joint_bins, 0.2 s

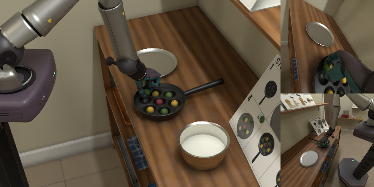R joints -34 63 0 107 -41 -29 10, 404 317 41, 0 0 -100, 41 91 0, 20, tips 15 29 124, 23 64 125, 6 65 125, -10 40 65, -21 39 58. Torso joints 821. Camera 619 -1037 1120, -14 77 -62, 99 12 -7

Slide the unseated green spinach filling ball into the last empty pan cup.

128 128 128 128 128 128 128 14 128 127 128 128 128 128 128 128 128 128 128 127 129 128 127 128
